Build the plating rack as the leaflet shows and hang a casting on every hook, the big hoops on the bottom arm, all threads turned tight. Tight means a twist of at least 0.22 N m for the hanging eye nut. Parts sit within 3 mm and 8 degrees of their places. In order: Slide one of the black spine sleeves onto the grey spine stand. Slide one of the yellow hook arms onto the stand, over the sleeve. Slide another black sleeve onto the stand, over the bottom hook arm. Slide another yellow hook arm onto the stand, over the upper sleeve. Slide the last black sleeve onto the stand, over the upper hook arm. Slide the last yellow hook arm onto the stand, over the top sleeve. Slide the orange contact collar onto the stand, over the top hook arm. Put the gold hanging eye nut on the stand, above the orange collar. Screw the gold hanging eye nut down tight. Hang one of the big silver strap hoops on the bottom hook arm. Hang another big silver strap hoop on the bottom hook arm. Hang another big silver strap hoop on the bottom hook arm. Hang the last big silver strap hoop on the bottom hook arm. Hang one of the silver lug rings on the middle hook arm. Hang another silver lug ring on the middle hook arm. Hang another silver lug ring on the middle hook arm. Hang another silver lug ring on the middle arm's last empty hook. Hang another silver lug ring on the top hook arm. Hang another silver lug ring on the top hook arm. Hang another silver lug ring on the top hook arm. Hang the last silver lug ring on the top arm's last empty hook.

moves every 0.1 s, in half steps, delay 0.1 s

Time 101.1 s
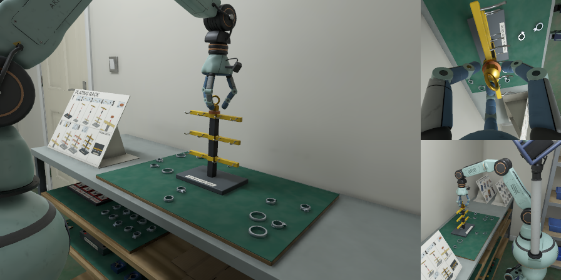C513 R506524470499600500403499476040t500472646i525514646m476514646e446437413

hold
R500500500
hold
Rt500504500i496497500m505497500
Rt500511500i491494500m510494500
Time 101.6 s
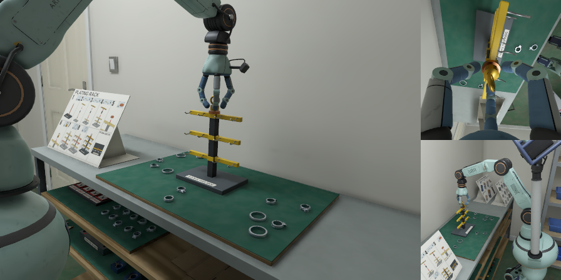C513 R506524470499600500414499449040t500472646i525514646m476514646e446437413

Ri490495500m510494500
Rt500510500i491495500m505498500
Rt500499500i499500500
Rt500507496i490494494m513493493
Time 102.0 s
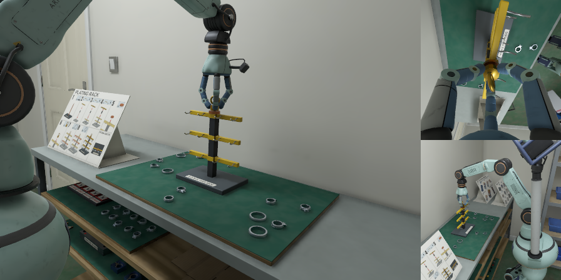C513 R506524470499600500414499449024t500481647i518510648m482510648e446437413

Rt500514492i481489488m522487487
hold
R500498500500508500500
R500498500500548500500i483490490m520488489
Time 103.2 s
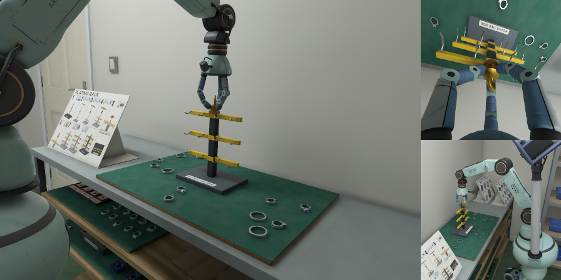C513 R506524470500600501462499593021t500482646i517508646m484510647e445436412

R499498503500616500500
R499498503500616500500
R501498502500618500500
R501500502500620500500
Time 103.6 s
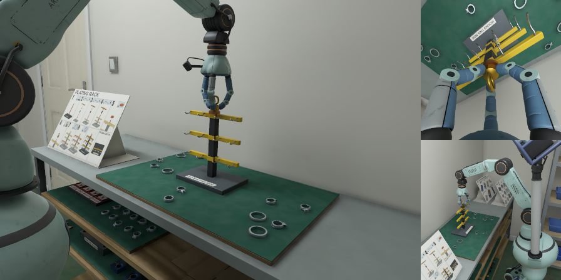C513 R506524470501600500538499592021t500481646i517508646m484509647e445436413

R501498502500618500500
R501498502500618500500
R501498502500616500500t500520489i475489484m525483482
R501498502500618500500
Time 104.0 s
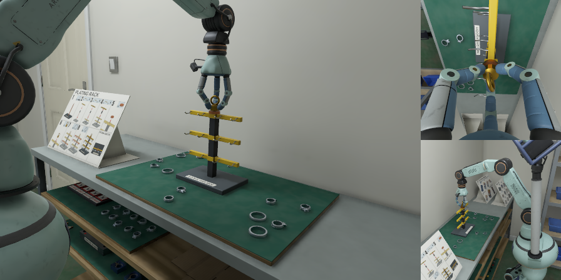C513 R506524470501600500599499516021t500481646i516508646m484509647e445436413

R501498502500616500500
R501498502500616500500
R501498502500620500500
R503498501500618500500
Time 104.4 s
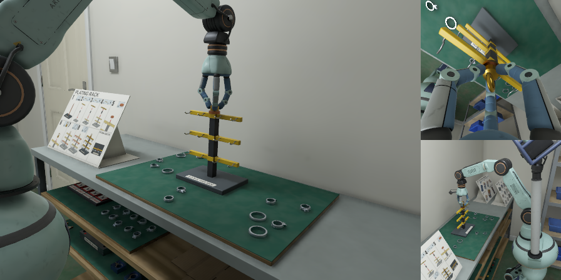C513 R506525470500600499582499442021t500482646i516509646m483509647e446437413

R503498501500618500500
R502498499499616498500
R500498500499616498500
R500498500500618500500
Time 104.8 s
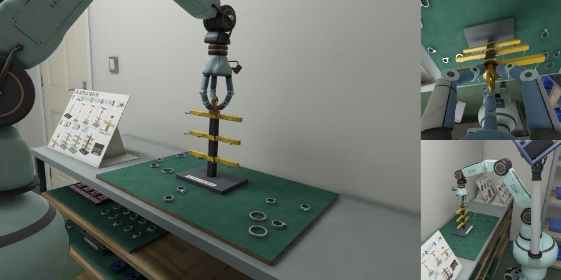C513 R506525470500600499506499400021t500482646i516509646m483509647e446437413

R502498499500610500500
R500498500499568498500
hold
R500498500500502500500t500517492i479489487m522484485
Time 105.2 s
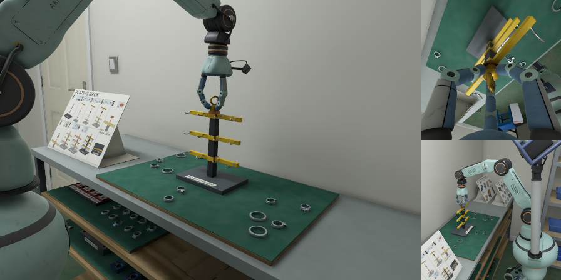C513 R506525470499600500445499416021t500482645i516509646m483509647e446437413

Rt500513494i483492491m518486489
Rt500510495i487494493m514489492
R501498502500496500500t500504498i495498498m505496498
R501500502500486500500t500499500i501500500m500501500
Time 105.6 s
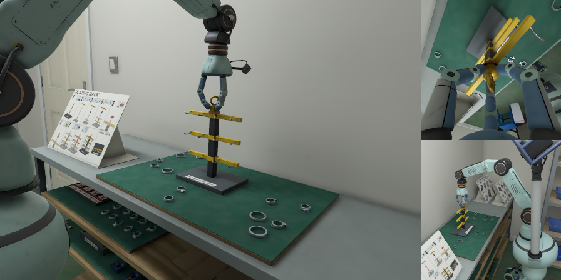C513 R506525470499600500445499416022t500481646i516509646m483509647e446437413

R500500500500446500500t500497500i502501500m498501500
R500500500500404500500t500495500i504502500m497502500
R500500500500388500500t500492500i507503500m494505499
R500500500500384500500t500494500i506503500
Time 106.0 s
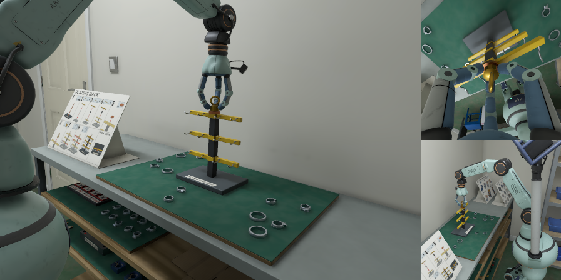C513 R506524470500600499493499400030t500477646i519511646m479511647e446437413

R500500500500384500500m497503499
R500500500502384499500t500499501m499501500
R500500500501384502500
R500500500500384500500
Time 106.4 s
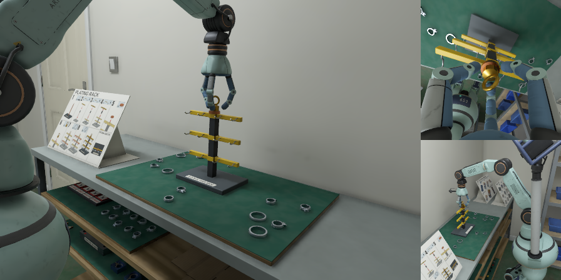C513 R506524470501600499573499431040t500472646i524514646m476515646e446436413

R500500500500382500500m500499500
R499500498500384500500
R500500500501384502500
R500500500501384502500
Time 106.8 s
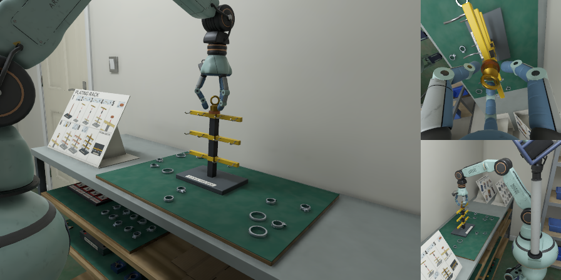C513 R506524470501600500599499515040t500472647i524514646m475514647e445436413

R500500500500384500500
R500500500500384500500
R500500500500382500500
R500500500500382500500
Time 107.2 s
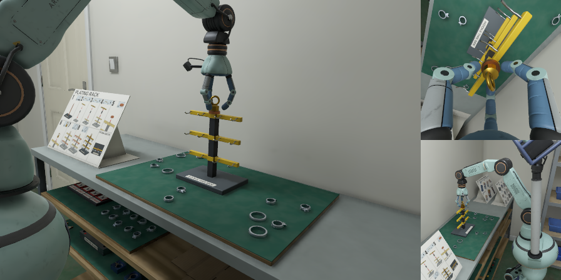C513 R506524470500600500552500585040t500472647i524514646m475514647e445436413

R500500500500382500500
R500500500500384500500
R500500500500382500500
R500500500500382500500
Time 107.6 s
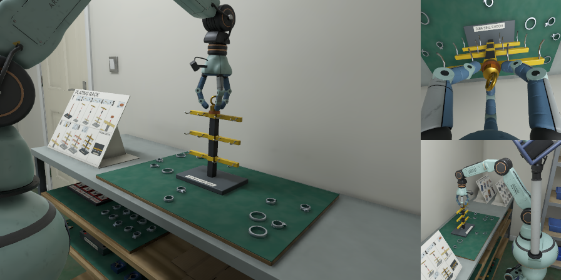C513 R506524470500600500466500594040t500472647i524514646m475514647e446436413

R500500500500382500500
R500500500500382500500
R500500500500384500500
R500500500500384500500
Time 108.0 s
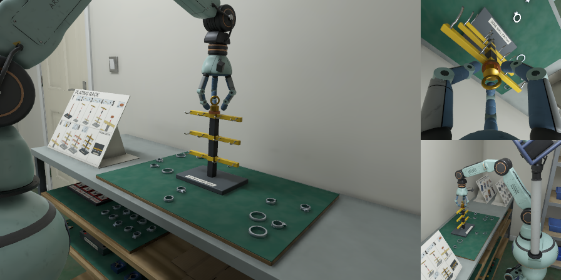C513 R506524470500600500402500522040t500472647i524514646m475514647e446436413

R500500500501382502500
R500500500501392502500
R500500500502434499500
R500500500502476499500
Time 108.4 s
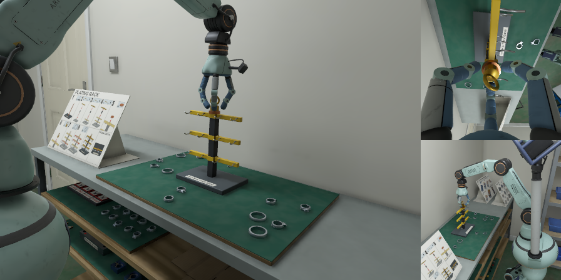C513 R506525470499600500412499453040t500472647i524514646m475514647e446437413

R500500500500496500500
hold
R500500500t500507500i495498500m505498500
Rt500513500i490494500m510494500
